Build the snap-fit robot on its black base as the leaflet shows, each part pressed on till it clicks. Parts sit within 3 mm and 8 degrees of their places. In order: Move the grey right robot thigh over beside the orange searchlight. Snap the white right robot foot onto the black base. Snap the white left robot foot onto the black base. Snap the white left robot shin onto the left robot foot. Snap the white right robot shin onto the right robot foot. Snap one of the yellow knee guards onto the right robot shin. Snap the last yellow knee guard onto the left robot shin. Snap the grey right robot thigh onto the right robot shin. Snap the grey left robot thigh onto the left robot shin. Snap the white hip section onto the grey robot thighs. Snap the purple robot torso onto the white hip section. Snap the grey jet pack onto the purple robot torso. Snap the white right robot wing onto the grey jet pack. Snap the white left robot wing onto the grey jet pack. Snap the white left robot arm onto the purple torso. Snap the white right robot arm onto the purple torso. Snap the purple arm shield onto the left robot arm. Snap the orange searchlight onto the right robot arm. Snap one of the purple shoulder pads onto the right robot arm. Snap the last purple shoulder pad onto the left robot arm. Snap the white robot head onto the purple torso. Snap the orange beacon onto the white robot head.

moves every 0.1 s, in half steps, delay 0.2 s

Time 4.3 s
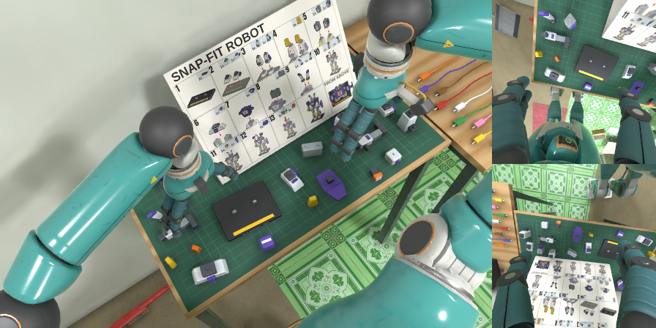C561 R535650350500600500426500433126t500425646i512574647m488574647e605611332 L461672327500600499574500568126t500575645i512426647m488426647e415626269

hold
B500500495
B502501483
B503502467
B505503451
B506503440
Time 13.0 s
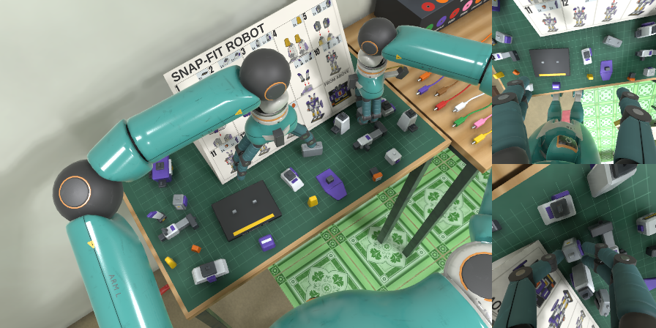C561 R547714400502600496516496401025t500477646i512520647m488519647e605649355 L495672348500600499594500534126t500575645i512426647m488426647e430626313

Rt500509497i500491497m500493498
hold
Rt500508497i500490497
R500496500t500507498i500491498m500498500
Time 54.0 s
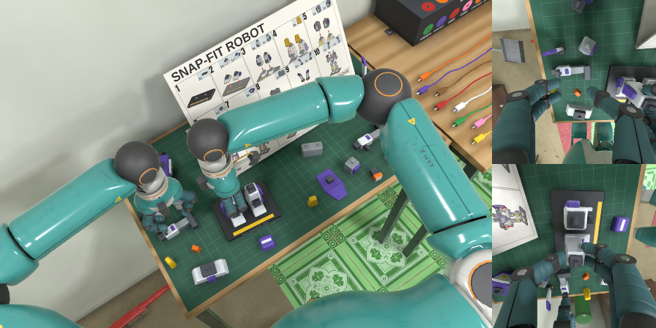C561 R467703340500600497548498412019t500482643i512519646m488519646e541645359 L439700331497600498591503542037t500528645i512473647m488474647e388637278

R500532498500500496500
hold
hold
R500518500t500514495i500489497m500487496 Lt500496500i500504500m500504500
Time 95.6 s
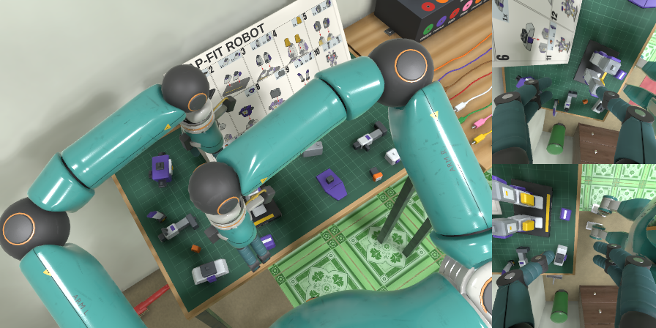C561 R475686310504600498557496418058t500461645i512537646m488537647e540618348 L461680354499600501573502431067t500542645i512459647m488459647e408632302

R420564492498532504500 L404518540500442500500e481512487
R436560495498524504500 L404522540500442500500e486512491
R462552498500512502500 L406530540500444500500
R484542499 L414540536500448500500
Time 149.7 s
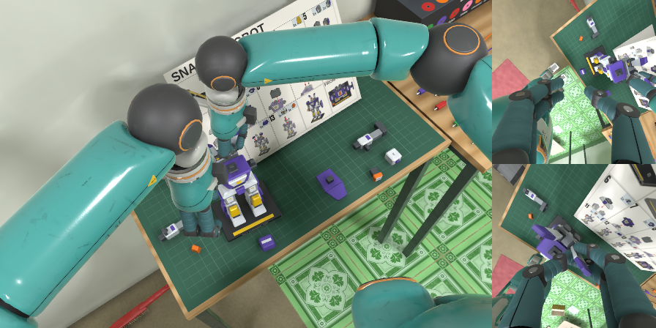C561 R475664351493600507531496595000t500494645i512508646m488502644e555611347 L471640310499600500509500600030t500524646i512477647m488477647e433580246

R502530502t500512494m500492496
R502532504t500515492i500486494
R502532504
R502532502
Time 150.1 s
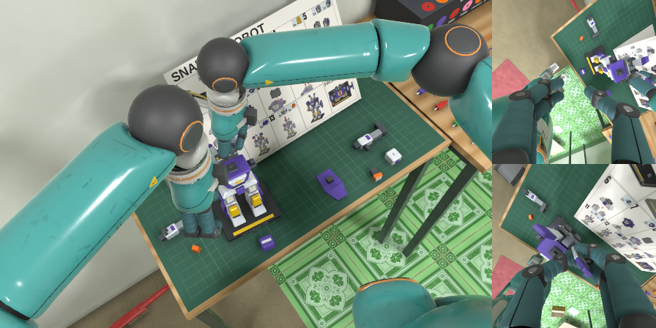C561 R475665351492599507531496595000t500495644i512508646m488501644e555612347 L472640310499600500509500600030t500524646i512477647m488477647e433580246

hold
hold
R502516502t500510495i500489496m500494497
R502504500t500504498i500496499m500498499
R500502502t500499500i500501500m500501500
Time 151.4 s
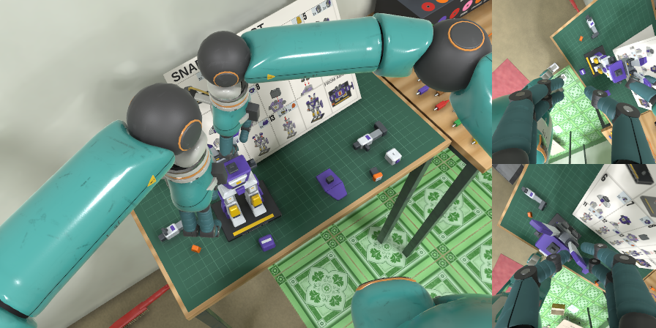C561 R477662352493600507532495595020t500481645i512521646m488515646e557610348 L471640310499600500509500600030t500524646i512477647m488477647e433580245

R590544542488562505500m500503500
R584548538486570505500
R578548534484574503500
R576548535484576503500
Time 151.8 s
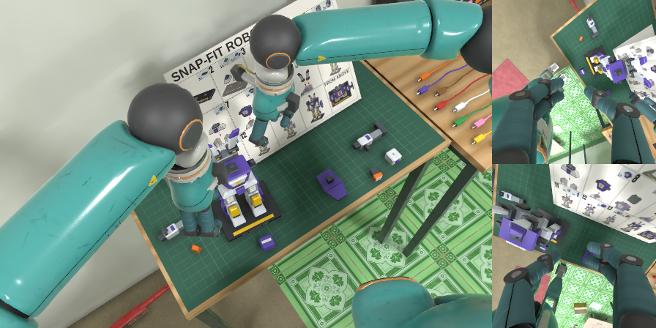C561 R496666360492600504561502579039t500471645i512528647m488527646e576613356 L472640310499600500509500600030t500524646i512477647m488477647e433580245

R574548535484578503500
R572548533484578501500
R570548533482578499500e564514497
R570548533482578499500e562512495 Le498506502
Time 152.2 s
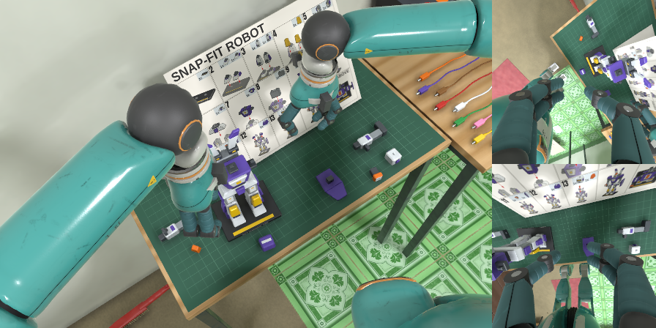C561 R512677367489599498594511533039t500471645i512528647m488528646e593618358 L471640310499600500509500600030t500524646i512477647m488477647e433580245

R570546533484576499500
R572554533482576497500
R574550535484576497500
R576554535484574495500
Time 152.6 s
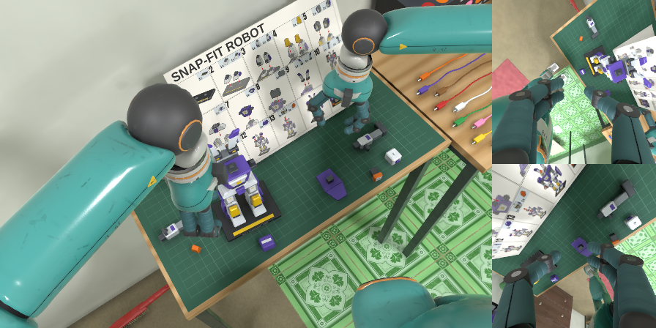C561 R528687374487599492596511474039t500471645i512528647m488528646e607621357 L471640310499600500509500600030t500524646i512477647m488477647e432581246

R576558535484570495500
R570560533486560495500
R561558529488548495500
R537554516492528498500
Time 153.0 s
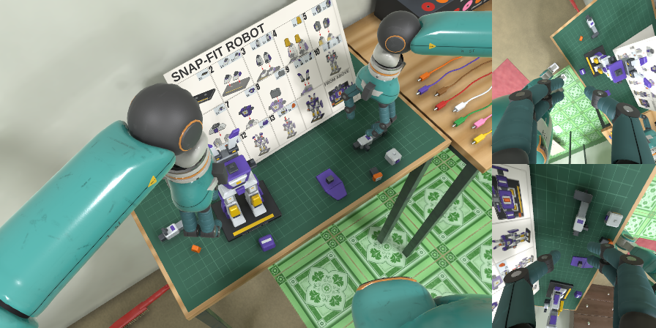C561 R544699381484598488568502427039t500471645i512528647m488528646e619625355 L471640310499600500509500600030t500524646i512477647m488477647e432581246

R514544505498512500500
R502526500
hold
hold
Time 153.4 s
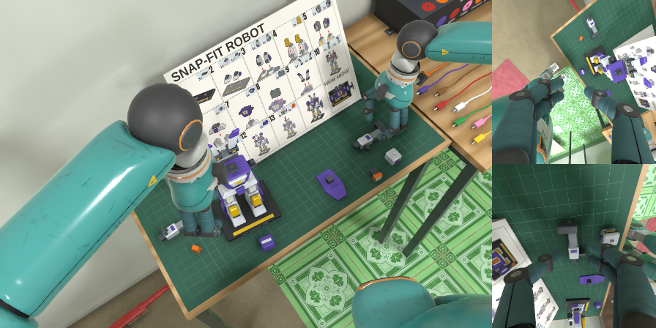C561 R552710385483597486548496412039t500471645i512528647m488528646e622630354 L471640310499600500509500600030t500524646i512477647m488477647e432581246

hold
hold
R496514498500498496500t500505500i500495500m500496500
R494528496502496494500
R494534496502498496500i500495500m500496500
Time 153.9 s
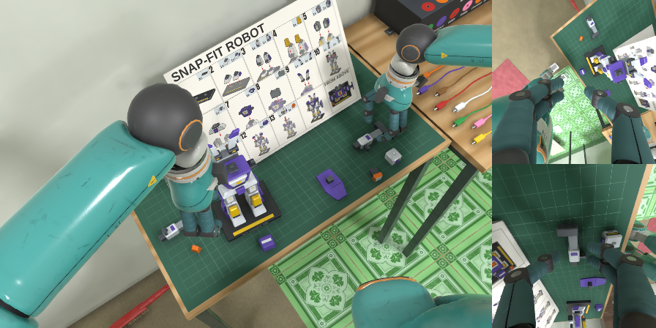C561 R552711385483598486548496412039t500471645i512528647m488528646e622630354 L471640310499600500509500600030t500524646i512477647m488477647e432581246

R496530498t500505500i500495500m500496500
R498522498t500505500i500495500m500496500
R498512498i500495500m500496500
R498506500t500505500i500495500m500496500
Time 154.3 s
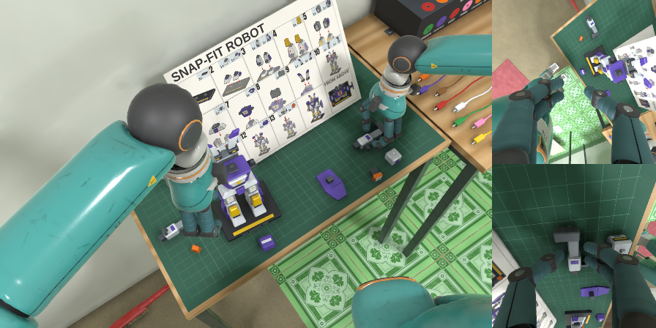C561 R551718384486598487549495413028t500477645i512522647m488523646e619633354 L471640310499600500509500600030t500524646i512477647m488477647e432581246

Rt500505500i500495500m500496500
Ri500495500m500496500
Rt500505500i500495500m500496500
Rt500499500i500495500m500496500
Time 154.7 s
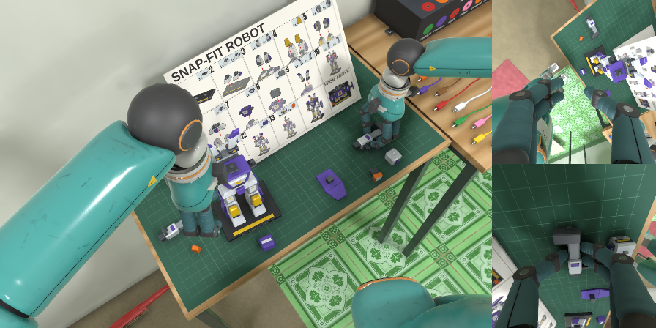C561 R551719384486598487549495413017t500483645i512516647m488519646e619634355 L471640310499600500509500600030t500524646i512477647m488477647e432581246

Rt500502499i500498499m500499499
Rt500506498i500496498m500496499
Rt500511496i500495497m500495498
Ri500494497m500494498
Rt500510496i500493497m500493497
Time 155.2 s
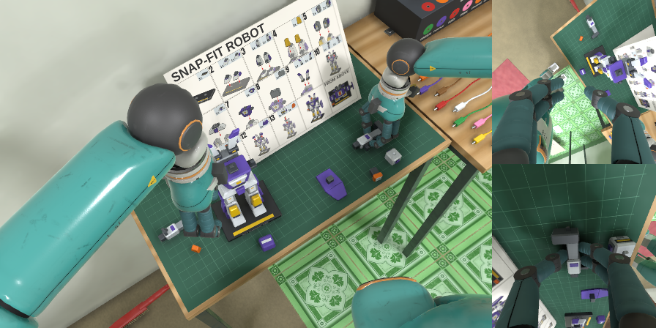C561 R551719384486598487549495413015t500483646i512514647m488517646e619634355 L471640310499600500509500600030t500524646i512477647m488477647e432581246

R500496498m500493498 L502498502
R498474494 L505488512
R495450486502498500500e512464497 L511480528
R486442461516486505500 L521504555
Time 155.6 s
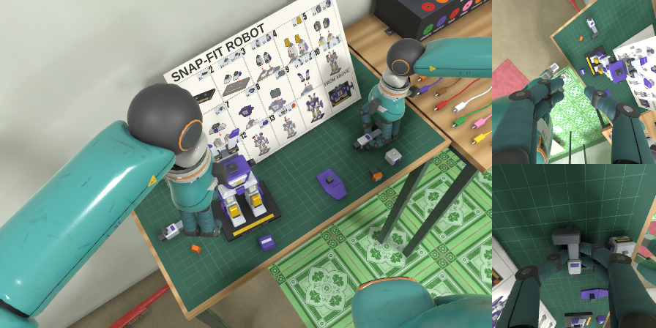C561 R551719384486598487549495413013t500485645i512514646m488517646e619634355 L472640310499600500509500600030t500524646i512477647m488477647e433581246

R475444433533472513500 L530534581
R470454417547460514500 L534556595498498498500
R468458413555456512500 L536560596
R464462414558454507500 L530562585
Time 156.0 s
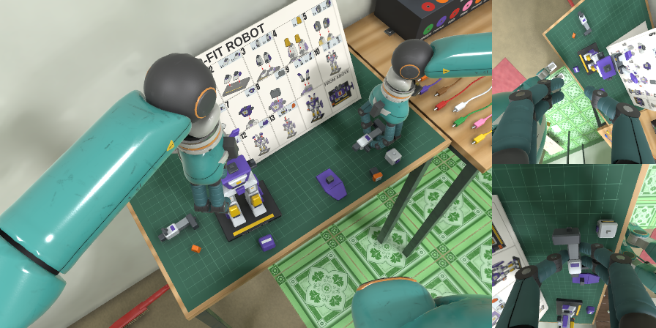C561 R548708376482598498558508419013t500485645i512514646m488517646e625626353 L476641321499600500509500600030t500524646i512477647m488477647e438582256

R458464422562452503500 L525558569
R451466432566454499500 L514550541
R445466442568456495500 L507544520
R438466453570462489500 L500526506
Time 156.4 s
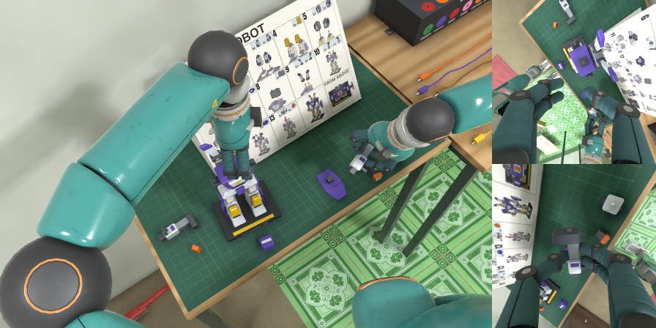C561 R540699360472590532579541454013t500485645i512514646m488517646e627623351 L483654339500600499508501600030t500524646i512477647m488477647e448590273

R432466461571466485500e359544526
R431468469567472483500e349528515 L500500500
R433472479561478481500e334482500
R429474485561482477500e309438479
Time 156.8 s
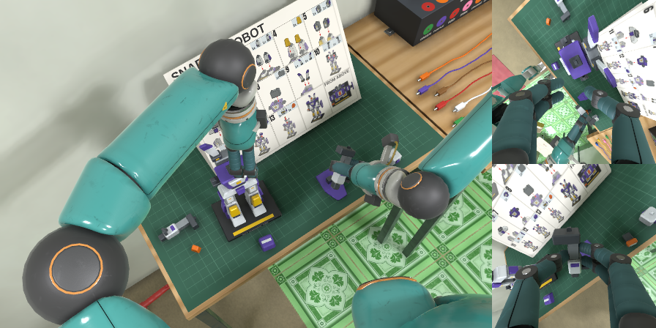C561 R526691349463568564589546503013t500485645i512514646m488517646e605632358 L484660342500600499508501600030t500524646i512477647m488477647e449594276

R419470488565484473500e295420447
R414470494561490473500e316426422
R414474504551494476500e354434413 L500500498
R427482513533498482500e400446424
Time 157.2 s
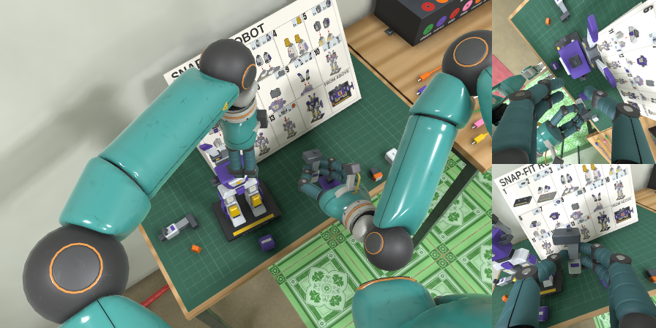C561 R510684346460538584592521534013t500485645i512514646m488517646e565623353 L484660342500600499508501600030t500524646i512477647m488477647e449594276

R447492520514500491500e448460450
R469498519e477472473
R488502511e487482485
Re489488488
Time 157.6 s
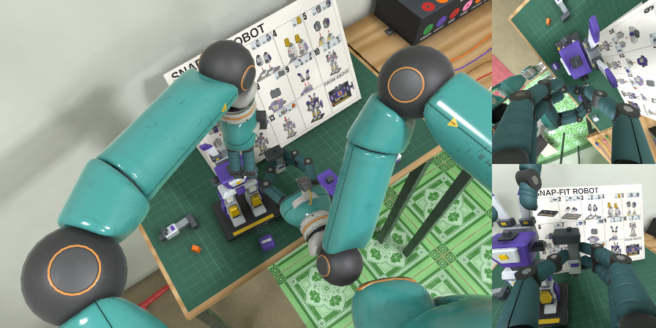C561 R495679348462519590592499539013t500485645i512514646m488517646e542611338 L484660342500600499508501600030t500524646i512477647m488477647e449594276

hold
Re494490490
hold
hold
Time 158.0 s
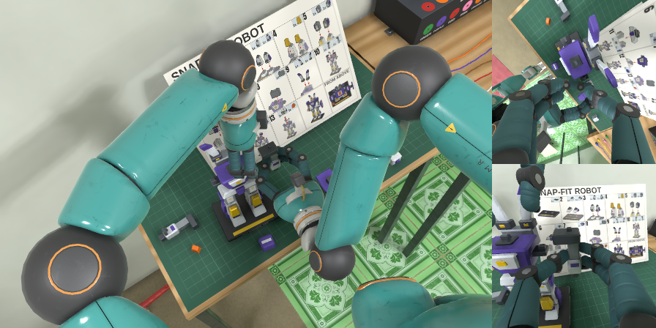C561 R493679350462519590592499539013t500485645i512514646m488517646e540608335 L484660342500600499508501600030t500524646i512477647m488477647e449594276

R500500500i500493498m500492497
hold
R494500496e494498492 L500502500
R484502491e481492477 L500508500
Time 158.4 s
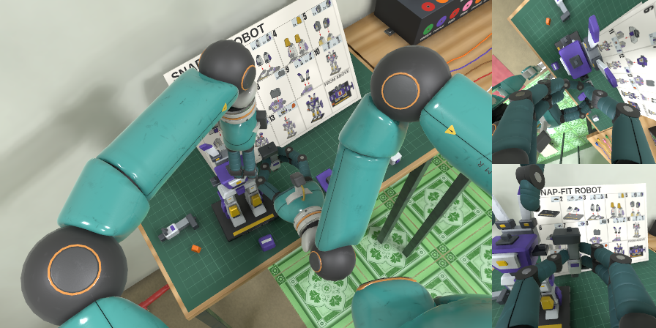C561 R493679350462520590592499539013t500485645i512514646m488517646e539607334 L484660342500600499508501600030t500524646i512477647m488477647e449594276

R477504489498500500500e477490471 L500512500
R477502489 L498514500
R482500491 L498514500
R488500495 L500512502
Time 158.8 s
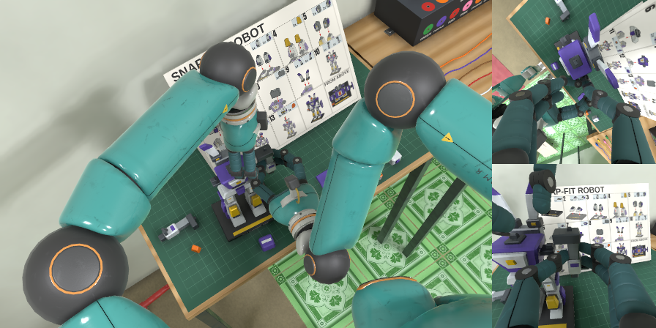C561 R490680348462520590592499539013t500485645i512514646m488516646e536605331 L484662342500600500508500600030t500524646i512477647m488477647e449594276

R494502496 L500512502
R496504498 L500512500
R498508500 L498510500
R500510500
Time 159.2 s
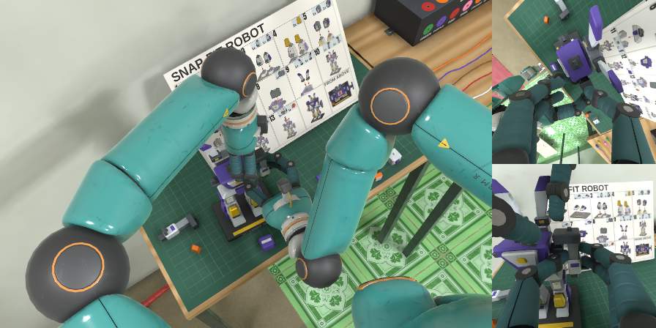C561 R488680347462520590592499539013t500485645i512514646m488516646e535606329 L484664342500600499508501600030t500524646i512477647m488477647e449596276

R500508502
R500508502498500500500
hold
R500506500 L500500500
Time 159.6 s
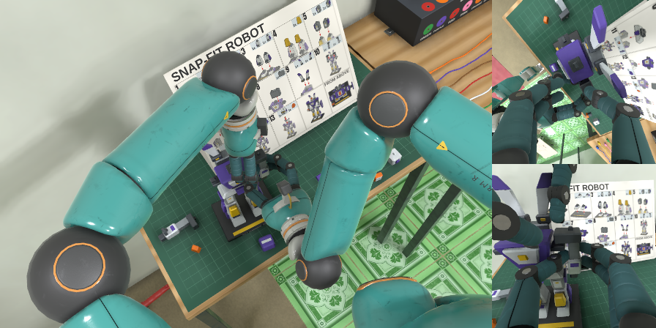C561 R487681347461520590592500539013t500485645i512514647m488516646e534607329 L484666342500600499508501600030t500524646i512477647m488477647e448596277

hold
L500506500
L498514500498502500500
L498524498
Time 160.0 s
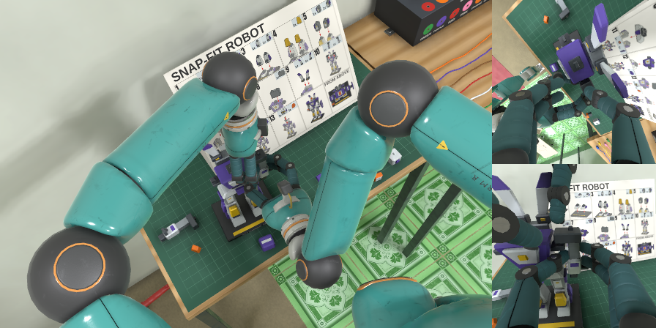C561 R487681347461520590592501540012t500486645i512514647m488516646e535607329 L484666342500600499508501600030t500524646i512477647m488477647e448596277

L500528498
L500528496e498504502
L500534492
L500536492
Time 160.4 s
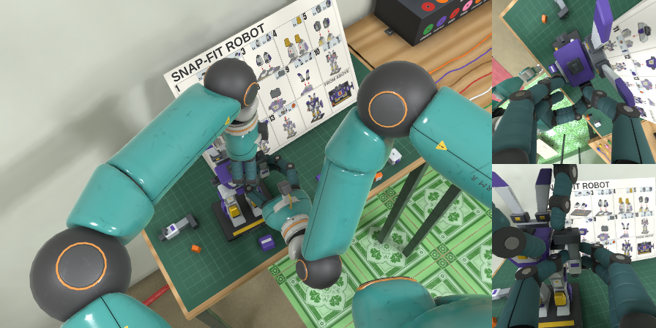C561 R487682347461521590592500540013t500485645i512514647m488517646e534607329 L484669342500600500509500600028t500522644i512477647m488477647e448598277

L500536492t500503503
L500536490t500504503
Lt500505504
hold
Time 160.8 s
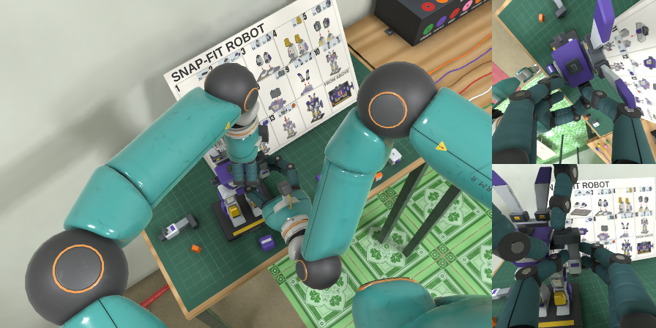C561 R487682347462521590592500539013t500485645i512514647m488517646e534608329 L484670342500600503509497600027t500521643i512477647m488477647e448597276

R498498502 Lt500506505
hold
Rt500504499i500496499m500496499 L500526494t500507505
R500498500t500499500i500499500m500499500 L500508498
Rt500498500i500502500m500501500 L500492502t500507504
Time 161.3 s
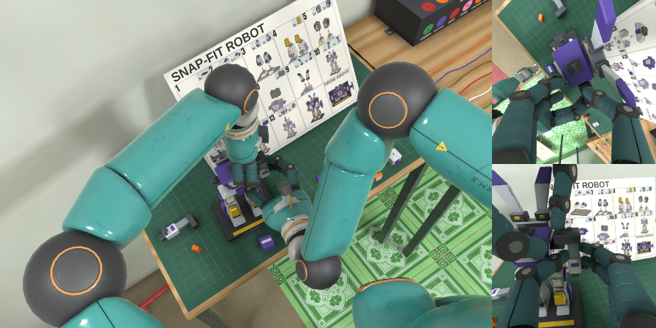C561 R487682347462521590592500539013t500485645i512514647m488517646e534608330 L484669342500600503509497600027t500522645i512477647m488477647e447597276

Rt500497500i500503500m500503500 L500484502t500507503
R500496498i500503500m500503500 L502472502t500506501
Rt500498500 L502464500t500498498
R502498496m500499500 L500464498t500496497
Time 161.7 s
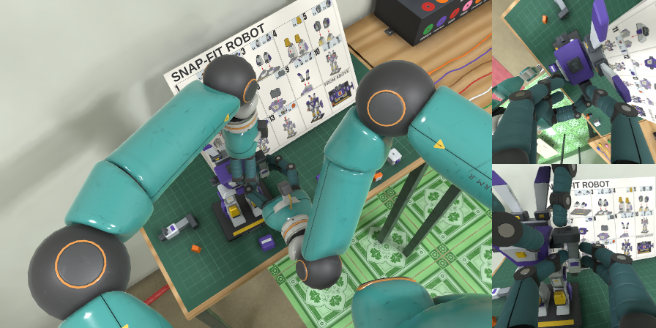C561 R487682347461521590592500539017t500483645i512516647m488519647e534608330 L484667342500600499509501600034t500528649i512477647m488477647e448597277

R504500490t500498500e491492484 L500468500t500495497
R507500482e485486473 L500466500
R511496475i500502500e485486473 L500466500
R515496471t500499500m500501500e485488475 L500474500
